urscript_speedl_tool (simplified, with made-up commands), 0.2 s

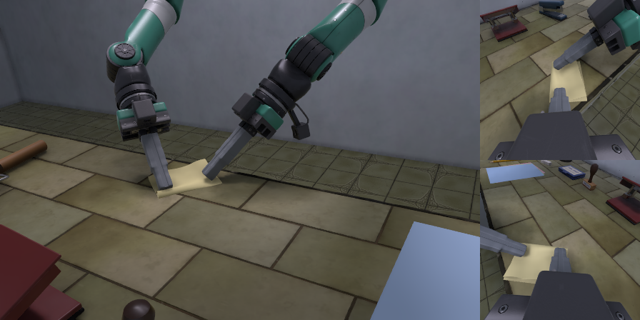R -142 310 585, 32 64 -70, -91 0 -41, 0. L -69 310 615, -70 64 -32, -41 0 91, 0. Base. Camera 1171, -3 43 90, 100 7 0

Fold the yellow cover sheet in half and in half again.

right: speedl(in_tool([0.000, 0.000, 0.000, 0.00, 0.00, 0.00]), a=5)
right: rq_move(255)
left: speedl(in_tool([0.074, 0.016, -0.047, 0.00, 0.05, 0.00]), a=5)
left: rq_move(255)
set_base([0.000, 0.000, 0.00])
